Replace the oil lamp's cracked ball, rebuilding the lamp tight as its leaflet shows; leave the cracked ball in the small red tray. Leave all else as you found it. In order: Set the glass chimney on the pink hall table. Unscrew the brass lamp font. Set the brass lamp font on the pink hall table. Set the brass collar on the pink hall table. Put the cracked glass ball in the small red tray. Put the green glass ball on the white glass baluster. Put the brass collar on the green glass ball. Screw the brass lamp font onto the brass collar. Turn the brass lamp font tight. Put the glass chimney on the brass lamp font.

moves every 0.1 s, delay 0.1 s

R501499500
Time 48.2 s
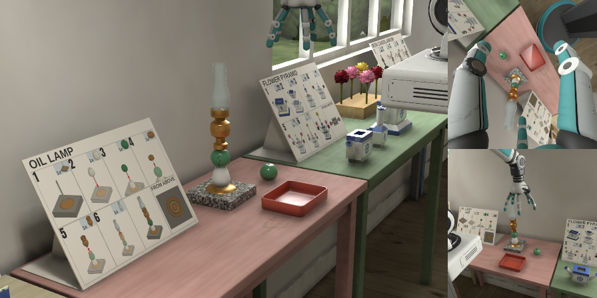C518 R551568695500600500449500414158t500410647i585472647m553573647r447573647l415472647e608455628

R498494499500506500500t500504500i496501500m498497500r502497500l504501500
R492487498500514500500t500507500i493502500m496494500r504494500l507502500
R480484496500523500500t500510500i491503500m494492500r506492500l509503500
R466485494500532500500t500510500i490503500m494492500r506492500l510503500
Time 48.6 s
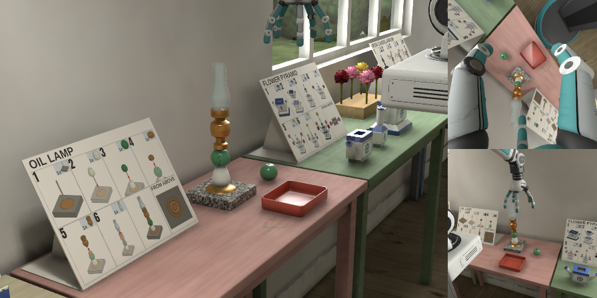C518 R549565695500600500440500420156t500414647i582473647m551570647r449570647l419473647e608455627

R457489493500536500500t500509500i490503500m494492500r506492500l510503500
R453493493500536501500t500506500i490504500m494491500r506491500l510504500
R452497492500536501500t500505500i490504500m494491500r506491500l510504500
R452500492500536501500t500505500i490504500m494491500r506491500l510504500
